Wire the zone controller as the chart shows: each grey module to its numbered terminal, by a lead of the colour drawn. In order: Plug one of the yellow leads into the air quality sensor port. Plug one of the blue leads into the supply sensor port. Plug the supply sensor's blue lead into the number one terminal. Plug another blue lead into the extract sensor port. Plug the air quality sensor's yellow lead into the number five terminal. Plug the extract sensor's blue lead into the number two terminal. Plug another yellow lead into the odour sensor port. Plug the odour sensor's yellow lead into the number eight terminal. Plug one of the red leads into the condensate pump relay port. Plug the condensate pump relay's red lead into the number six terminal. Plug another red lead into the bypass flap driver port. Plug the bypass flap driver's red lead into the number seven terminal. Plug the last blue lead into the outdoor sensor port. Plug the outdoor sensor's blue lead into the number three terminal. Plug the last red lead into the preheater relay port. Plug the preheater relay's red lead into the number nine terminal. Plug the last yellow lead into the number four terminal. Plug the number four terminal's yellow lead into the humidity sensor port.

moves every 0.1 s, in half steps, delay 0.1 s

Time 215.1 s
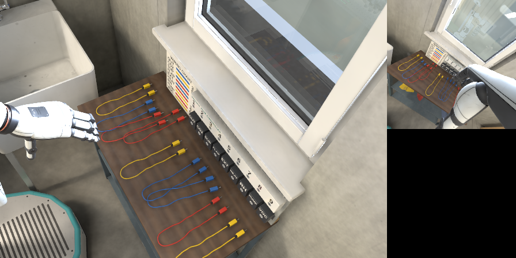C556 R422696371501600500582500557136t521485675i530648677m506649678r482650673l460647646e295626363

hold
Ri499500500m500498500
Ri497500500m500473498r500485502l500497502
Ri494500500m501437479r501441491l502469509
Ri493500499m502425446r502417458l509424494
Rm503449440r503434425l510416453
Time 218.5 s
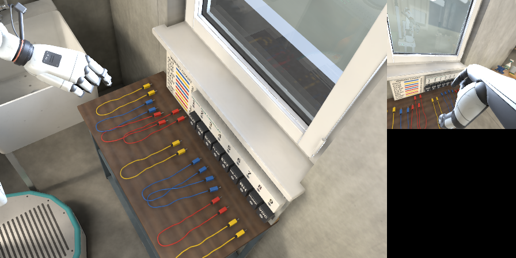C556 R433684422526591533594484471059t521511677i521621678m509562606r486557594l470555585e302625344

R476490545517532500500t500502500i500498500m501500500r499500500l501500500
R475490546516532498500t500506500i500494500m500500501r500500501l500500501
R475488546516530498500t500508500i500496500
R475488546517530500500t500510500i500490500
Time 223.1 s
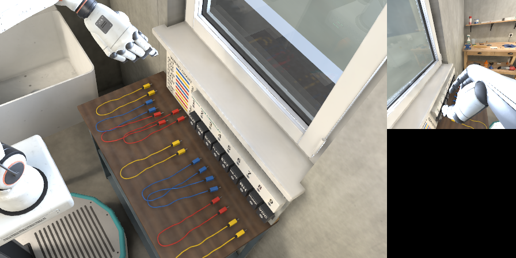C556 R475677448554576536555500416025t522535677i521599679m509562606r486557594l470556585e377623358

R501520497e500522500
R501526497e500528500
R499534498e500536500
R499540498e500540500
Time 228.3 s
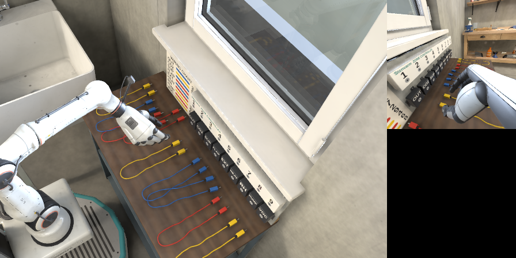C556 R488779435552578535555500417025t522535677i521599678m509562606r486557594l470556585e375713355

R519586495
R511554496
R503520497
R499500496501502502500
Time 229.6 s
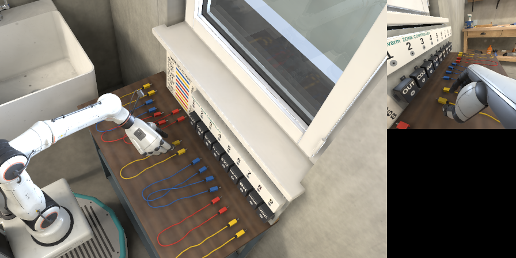C556 R494796436552579533553500415016t522540676i522593677m509562604r486557592l470555584e382713364

R517528504t499498501i499501501m500500502r500500501l500500501
R510524503t500502501i500497501
R505520502t500502501i500497501r500500501
R505522502t499504499i500495499m500501500
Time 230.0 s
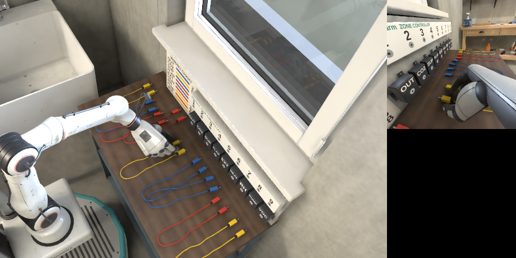C556 R498802437553578532551500414016t522540677i522593679m509562605r486557593l469555584e386713368

R503524501t499513497i501487496m500500496r500501497l501501497
Rt500521494i502479493m500499495r500500496l501501496
Rt500520494i503479493m500500495r500500496
Ri502488497m500500495r500500496l501501496
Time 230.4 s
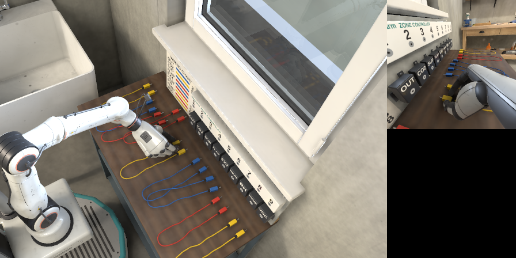C556 R498803437554578532551500414000t525550674i523582675m509561601r486557590l470556581e386714369

Rm500500496r500500496
Rm500500496r500501496l501501497
Rt498515496i502487496m500500496r500501496l500501497
R500510500m500500496r500501496l500501497
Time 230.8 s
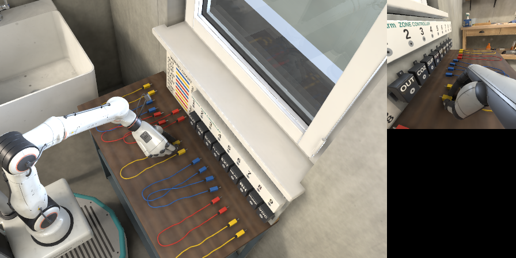C556 R498803437554578532551500414000t526550674i524581675m509562596r486558585l470557577e386714369

R501482497m500500496r499501496l500501497
R504450494
R524434491t500516494i502483494m500501497r499502498l500501498
R545444489500498500500t500510497i501489497m500502498r500502498
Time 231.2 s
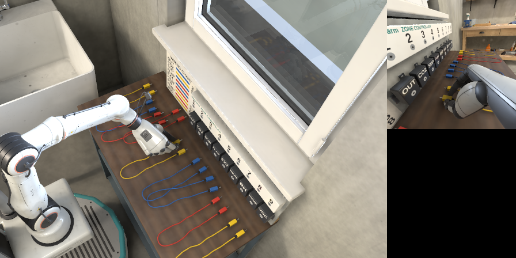C556 R500794436553578532551500414000t524551675i524582676m509562590r486559581l469559573e385713367

R555464494t500512496i501488496
R553476499t500510497i501489496m500501499r500502499l500500499
R543486507t500512497i502487496
R533494513t501514496i503485495
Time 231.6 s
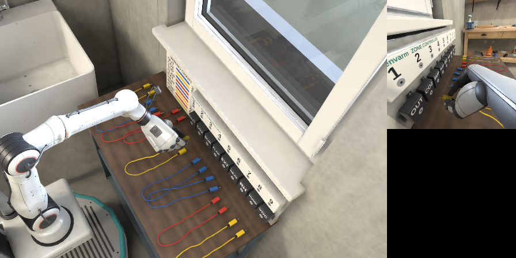C556 R510789435552579532552500415001t524551675i523582676m510564589r486561579l469560572e389714370

R517498511501500497500t501517494i503483494
R505500502t501515495i502485495
Rt501513496i502487495
R499498498t500506499i501494498r499500499
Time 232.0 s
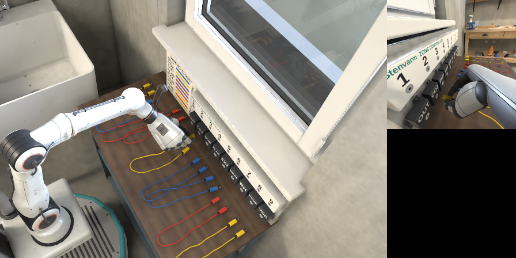C556 R514789437553579532552500415000t524551675i523582677m510564589r486561579l469559572e390714371

Rt500504499i500495498
hold
Rt501507498i501493498
hold
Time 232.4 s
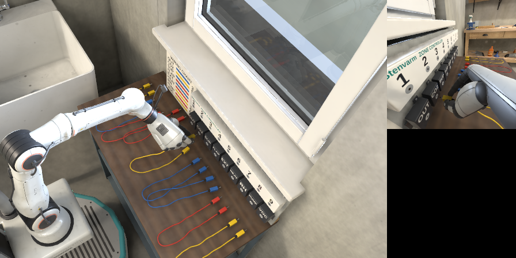C556 R514789437553578532552500415002t524550676i523582677m510564589r485561579l468559572e390714371

hold
hold
hold
R497498499
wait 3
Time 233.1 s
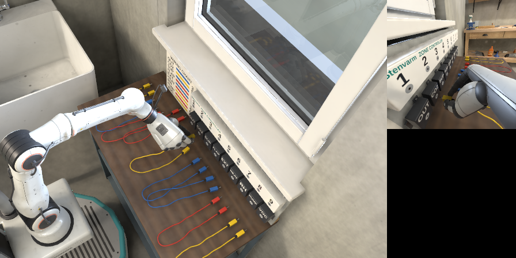C556 R514788437553578532552500415002t524550676i523582677m510564589r485561579l468559572e390714371

R503496503501498497500
R506496504502498495500
R505498502503498497500
R502498499
hold
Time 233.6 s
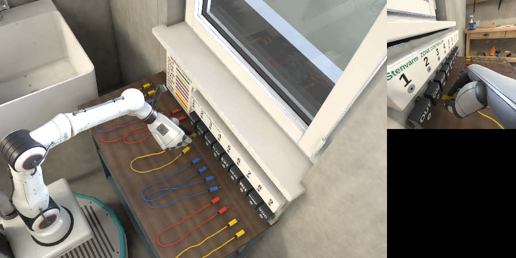C556 R515788438554577534553500415002t524550676i523582677m510564589r485561579l468559572e390714371

hold
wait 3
R502498499
R507498502
R507498502
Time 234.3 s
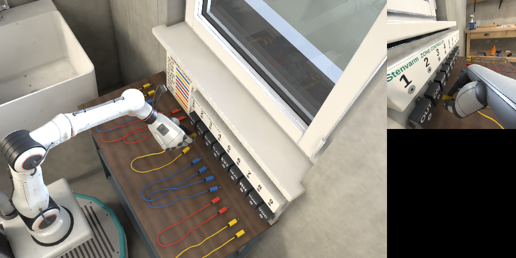C556 R516788438554577534553500415002t524550676i523582677m510564589r485561579l468559572e391714371

R504500500
R503500501
R503500503
R503498503
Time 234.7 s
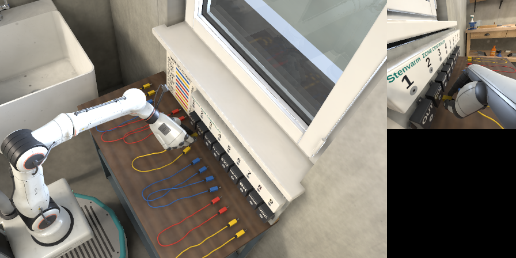C556 R516788439554577534553500415002t524550676i523582677m510564589r485561579l468559572e391715372

R505498502t502508498
R505498502t502511497i501490497
R505500502t502513496i502488496
R505500502t502514495i502486495
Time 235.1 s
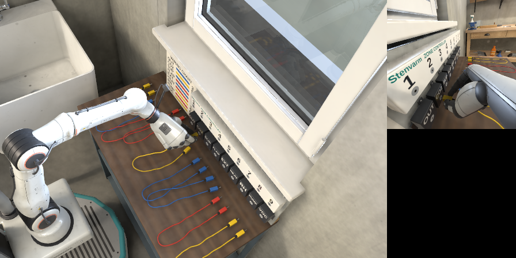C556 R517788439554577534553500415001t524551676i523582677m510564589r485561579l468559572e392715373

Rt503516494i503483494
Rt503518494i503481493
hold
hold
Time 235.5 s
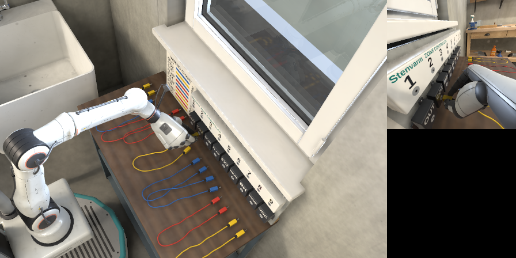C556 R517788439554577534553500415000t524552675i523582677m510564588r485561579l468559572e392715373

R500498500t502515495i502485495
R497498499t502510497i502490497
Rt501503499i501496499
R499498498t499500500i500500499
Rt499499500i499501500
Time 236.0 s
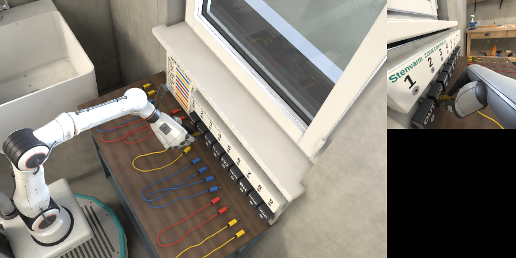C556 R517788439554577534553500415002t525550676i523583677m510564589r485561579l468559572e392715373

Rt500499500i500501500
hold
hold
R492502495
R485504489
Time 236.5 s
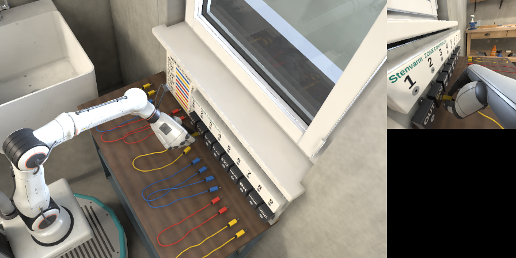C556 R517788439554577534553500415004t525549676i523584677m510564589r485561579l468559572e392715372

R482506486
R482506487501498497500i499500500r501500500l499500500
R488504492
R497500497500500500500t498498500i499501500m500500503r501499502l500499502
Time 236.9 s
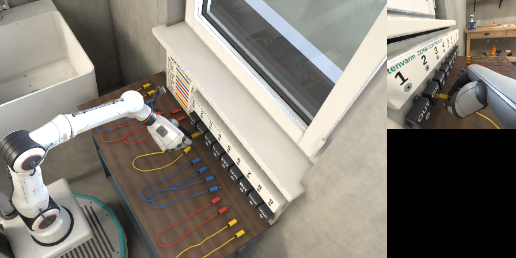C556 R513790437555576535554500416004t525549676i522584677m510564589r486561579l467559572e389714369

Rt498496501i500502501m500498510r500497509l502497507
Rt497500501i500500501m499498516r500496514l503496512
Rt498503501i500497501l502498510
Rt498505500i500495500
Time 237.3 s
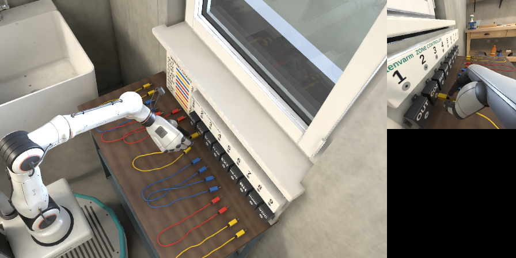C556 R513790437555576535554500416005t522547677i522586678m509562602r486557591l470555582e389714370

Rt500505500i501494500
R499498498t500505500i501494500
Rt500504500i501494500
Rt500502500i500499500
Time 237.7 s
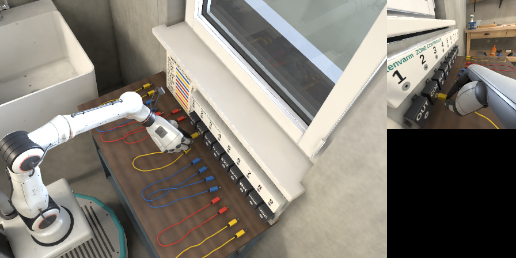C556 R513790437555576535554500416000t521553677i523580679m509562605r486557593l470556585e389714370

Rt500504498i500495498l500500499
Rt501509497i502490496m500500496r499501496l500500496
Rt501510497i502489497r500500496l501501496
Rt500506499i501493499m500500495r500500496l501501496
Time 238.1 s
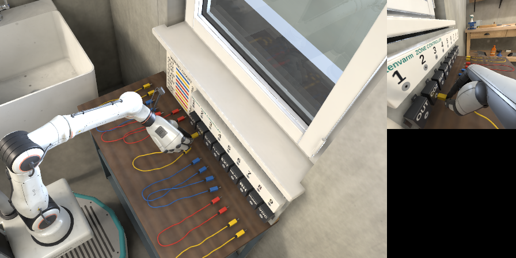C556 R513790437555576535554500416000t522554676i523578678m509562603r486557591l470556582e389714370

R506496504i501493498m500500496r500500496l501501497
R510494509m500500496r500500496l500501497
R513494512t501508498i501491497m500500496r500501496l500501497
R513496512t502509498i502490497m500500496r500501496l500501497
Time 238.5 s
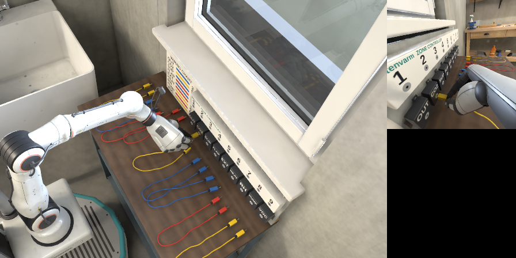C556 R514789437555576534553500415000t520555677i523578679m509562597r486557586l470557578e390714371

R511496513t502507498i502490497m500500496l500501497
R507498508t502508498m500501497r499502498l500500499
R500496500t502507498m500500499r499502500
R496496495m500500501r500501501l501499502
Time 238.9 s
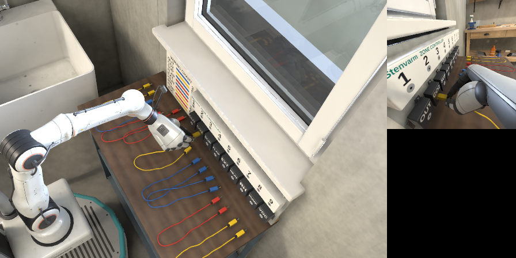C556 R515789438555577534553500415000t520555677i523579679m509563593r486559582l469558575e390714371

R496496495m500500502r500500502
Rt501509497i501489496m500500501r500500501l501500501
Rt501510497i502488496m500500499r500500499l500501499
Rt501511497i502487496m500500498r500501498l500501498
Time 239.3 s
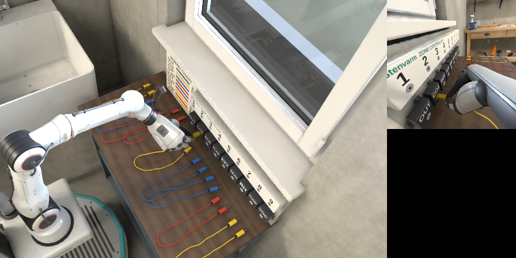C556 R515789438555576535554500416000t521555677i523578679m509563594r486559584l470558576e390714371

Rt501512496i502486496m500501497r500501497l500501498
hold
Rt501513496i502486495m500501497r499501497l500501498
hold
hold
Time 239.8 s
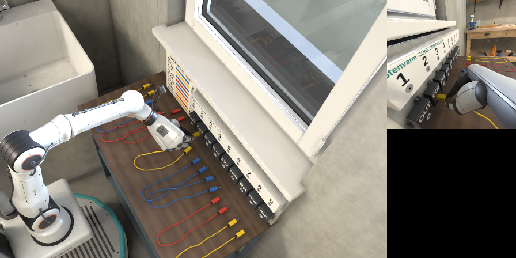C556 R515789438555576535554500416000t521555677i523577679m509564590r485561580l469560573e390714371

Rt501508497i502492497m500499502r500499502l501499502
Rt500499499i500502499m500499505r500499505l501498504
Rt500493499i499510500m500499508r501496510l501497510
Rt500492500i499509499m500498512r500498510
Ri499507500m500499509
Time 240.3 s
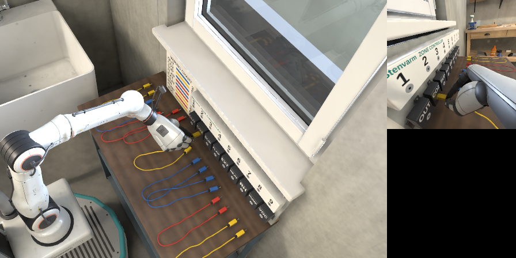C556 R515789438555576535554500416001t521551676i523583678m509563597r486557588l469556580e390714370

Ri499502500m500499505r500500503l500500502
Rm500500502r500500502l501499502
hold
hold
R488484490t500497500i500503500
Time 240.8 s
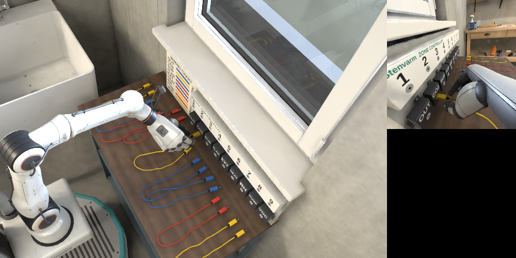C556 R514789438555576535554500416007t521546677i522587678m509562605r486557594l470555585e390714370

R478468481
R476462471t500494500i499506500
R481472460t500498500i499502500
R489480442499498503500t500494500i499506500
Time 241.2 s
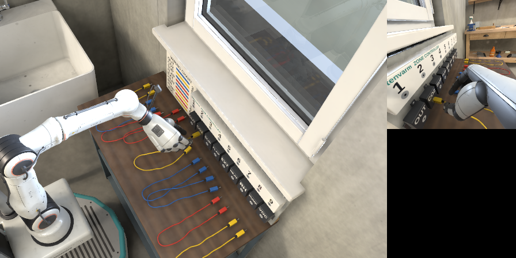C556 R510782432555576535554500416014t521541677i521591678m509562605r486557594l470555585e384713364

R495486429t500498500i500502500
R500496427499498503500t500494500i500507500
R505512434499498503500
R514538452497498503500
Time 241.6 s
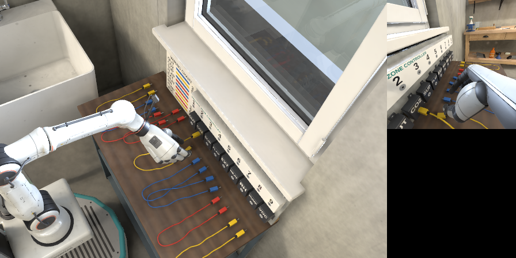C556 R509782417553577536556500417023t521536677i522597678m509562605r486557594l470555585e376712357

R518554470
R514540486
hold
R498500501
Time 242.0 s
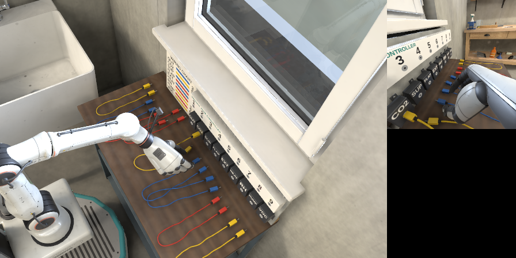C556 R512790413552578535556500417024t521535677i522599678m509562605r486557594l470555585e378712358

hold
hold
hold
R513514501500496500500t501502500i500498500
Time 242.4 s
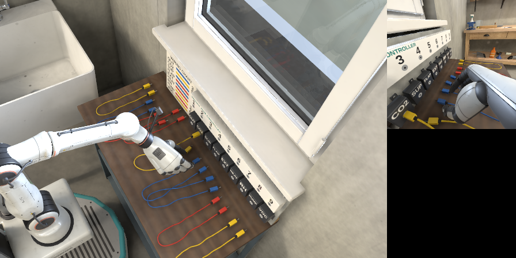C556 R512790413552578535556500417024t521535677i522599678m509562605r486557594l470555585e378712358

R527530505500494500500t500505499i500496499m500500499r500500499l500500499
R533538507500494500500t500503500i500498500m499500500r500500501l500501500
R528534507500494500500t500502500i500498500r499500500l500501500
R519526506t501507499i501492499m500500498r500500498l500500498
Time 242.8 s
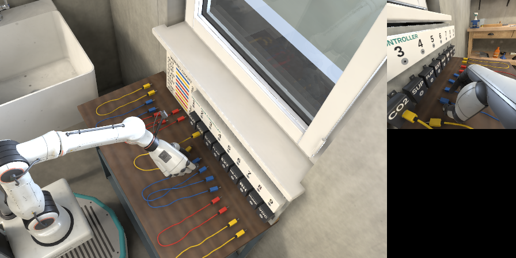C556 R518797415549579537560500420019t521538676i522596678m508562605r486557594l470556585e384713362

R510520505t500503500i499496500m500500501r501500500l500499500
R506520504t500502500i499497500m500500501r500500501
R505520502t500502500i500498500m500500501r500500501l501500500
R503512501t500500501i500499500m500500501l501500500
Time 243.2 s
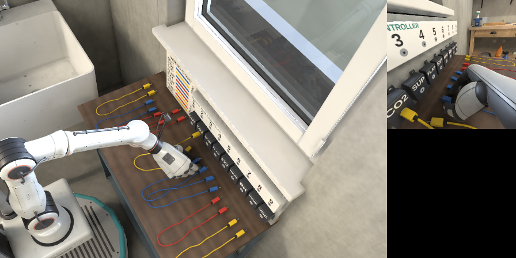C556 R520802416550578537560500420012t522543676i522591678m509561605r486557594l470555584e387713364

R499508498500500500500t499503499i500496499m500501500
Rt499511497i501488497m500500496r500500496l500501497
Rt500519494i503480494l501500496
Rt500517495i503483495m500500495r500500496l501501496
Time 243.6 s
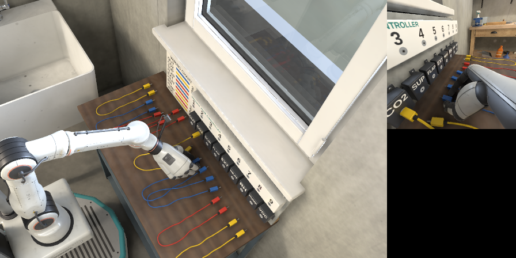C556 R520802416550578538560500420000t524550674i523582676m509562602r486557590l470556582e387713364

Rt499514496m500500495r500500496l501501496
Rt499514496i501487496r500500496
Rt499515496i501486495m500500496r500501496l500501497
Rt499516495i502485495m500500496r500501496l500501497
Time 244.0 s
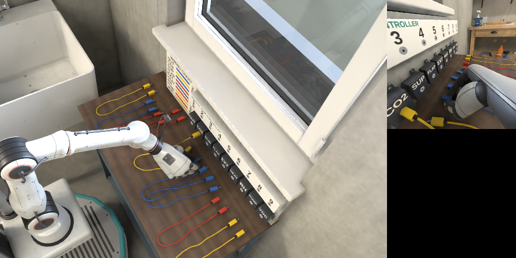C556 R520802416550578538560500420000t524551675i523581676m509562596r486557585l470557577e387713364

Rt500516495m500500496r500501496l500501497
R498484501i503484495m500500496r499501496l500501497
R493448503500502500500
R489426517500508500500t501517495i503483494m500501497r499502498l500501498
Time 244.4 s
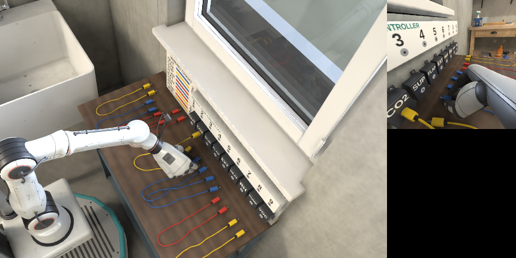C556 R520798416550578537560500420000t523551675i523582677m509562591r486558581l469559573e385713363

R490434536500516500500t501515496i502485495
R500462545500518500500t501517495i502483494m500502498r500502499
R516486537r500502499
R521498522t501518494i503481493
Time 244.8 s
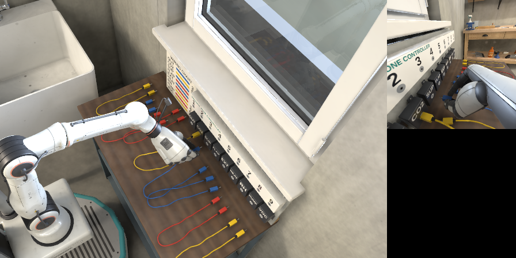C556 R520788424554578532551500414000t523551675i523582677m509564589r486560580l469559572e389714367

R514500508
hold
Rt501512497i502487496
Rt500506499i501493498
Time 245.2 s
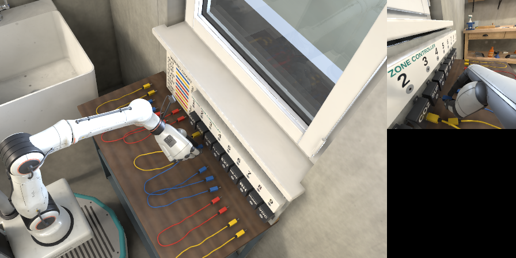C556 R522788425553578532552500414001t523551675i523582677m509564589r486561579l469559572e390714368

hold
hold
R504496500t500508498i501492498
R507496502501498497500
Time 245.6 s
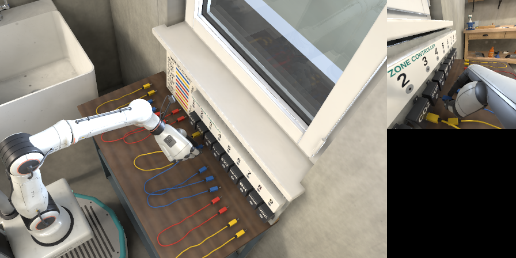C556 R522788425554578532552500414002t523550676i523582677m509564589r486561579l469559572e390714368

R505498502
Rt501508498i501490497
hold
hold
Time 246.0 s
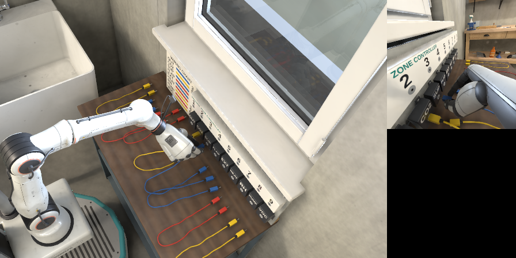C556 R523788425554577533552500415001t523550676i523582678m509564589r486561579l469559572e390714368

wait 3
R502498499
R505498502
R507500502
R504500500
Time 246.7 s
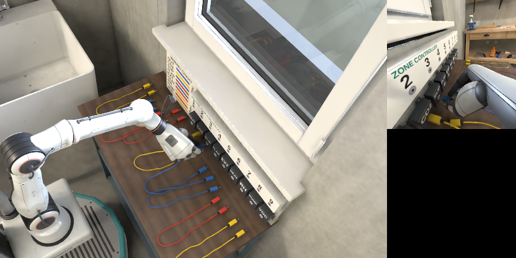C556 R524788426554577533552500415001t523550676i523582678m509564589r486561579l469559572e391714369

R503498501
R503498503
R505498502t502510497
R505498502t502513496i502488496
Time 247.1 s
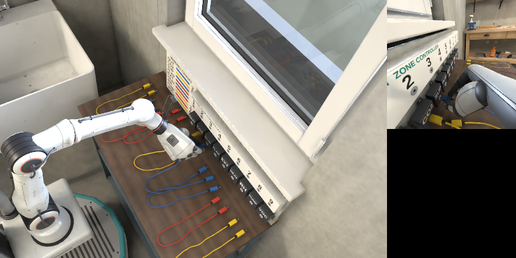C556 R525788426554577533552500415001t522550676i523582678m509564589r486561579l469559572e392714369

R506500504t503515495i503486495
R506500504t503516495i503483494
Rt503518494i503481493
R503500501t503520493i503479492
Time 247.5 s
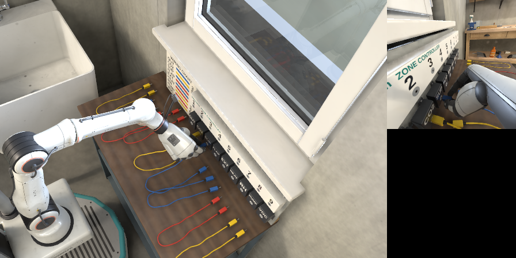C556 R526788427554577533552500415000t523551676i523582678m509564589r486561579l469559572e393715370

hold
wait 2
R500500500t503517495i503483494
R499500498t502512496i502488496
Rt501504499i501496499
